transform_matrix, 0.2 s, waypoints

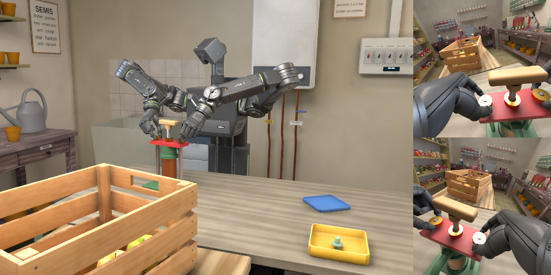R 560 -22 1038, 7 49 -87, 99 -11 1, 11, tips 13 23 104, 13 56 105, 5 37 55, -8 34 49, -18 33 44. L 569 89 1039, 13 -47 -87, -97 -24 -2, 10, tips 13 -24 104, 12 -55 106, 6 -37 55, -8 -33 50, -18 -33 45. Base. Camera 1689 730 1302, -88 -43 -20, -43 90 1
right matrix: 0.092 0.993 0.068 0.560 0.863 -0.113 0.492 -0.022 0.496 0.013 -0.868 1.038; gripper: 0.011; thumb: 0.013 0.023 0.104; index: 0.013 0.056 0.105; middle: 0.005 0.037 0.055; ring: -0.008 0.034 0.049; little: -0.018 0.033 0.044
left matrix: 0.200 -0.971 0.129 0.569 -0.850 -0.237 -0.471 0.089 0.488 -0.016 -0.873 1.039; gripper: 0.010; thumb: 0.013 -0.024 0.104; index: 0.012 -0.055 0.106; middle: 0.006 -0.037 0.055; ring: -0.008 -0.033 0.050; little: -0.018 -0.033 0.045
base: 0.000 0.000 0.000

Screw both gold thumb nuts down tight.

right matrix: 0.431 0.861 0.269 0.561 0.753 -0.508 0.419 -0.020 0.497 0.022 -0.867 1.039; gripper: 0.000; thumb: 0.014 0.037 0.101; index: 0.014 0.043 0.101; middle: 0.005 0.038 0.053; ring: -0.008 0.034 0.048; little: -0.017 0.033 0.044
left matrix: -0.159 -0.985 -0.074 0.570 -0.852 0.175 -0.493 0.089 0.498 -0.015 -0.867 1.039; gripper: 0.000; thumb: 0.014 -0.035 0.101; index: 0.015 -0.041 0.101; middle: 0.006 -0.037 0.054; ring: -0.008 -0.034 0.048; little: -0.017 -0.033 0.045
